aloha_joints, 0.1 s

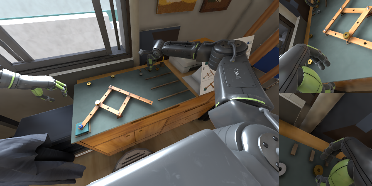R joints 98 46 -112 76 69 -50 55, 643 -331 54, 0 0 -100, 97 -23 0, 35, tips 15 22 124, 24 72 126, 6 72 125, -10 41 66, -21 39 59. L joints 93 62 -88 94 116 -66 -41, 488 243 133, 0 0 -100, -34 94 0, 36, tips 14 -22 124, 23 -73 126, 6 -72 125, -10 -40 66, -21 -39 60. Torso joints 353. Base. Head -21 51. Camera 94 -27 496, 58 -23 -78, -36 -93 0
[1.631, 1.075, -1.531, 1.647, 2.016, -1.147, -0.718, 0.37, 0.014, -0.022, 0.124, 0.023, -0.073, 0.126, 0.006, -0.072, 0.125, -0.010, -0.040, 0.066, -0.021, -0.039, 0.060, 1.716, 0.802, -1.957, 1.320, 1.204, -0.877, 0.960, 0.37, 0.015, 0.022, 0.124, 0.024, 0.072, 0.126, 0.006, 0.072, 0.125, -0.010, 0.041, 0.066, -0.021, 0.039, 0.059, 0.353, 0.000, 0.000, 0.000, -0.372, 0.890]

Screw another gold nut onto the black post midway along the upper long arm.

[1.628, 1.076, -1.536, 1.648, 2.015, -1.141, -0.722, 0.37, 0.015, -0.022, 0.124, 0.023, -0.073, 0.126, 0.006, -0.072, 0.125, -0.010, -0.040, 0.066, -0.021, -0.039, 0.060, 1.681, 0.802, -1.957, 1.307, 1.186, -0.842, 0.973, 0.37, 0.015, 0.021, 0.124, 0.024, 0.072, 0.126, 0.006, 0.072, 0.125, -0.010, 0.041, 0.066, -0.021, 0.039, 0.059, 0.356, 0.000, 0.000, 0.000, -0.370, 0.891]
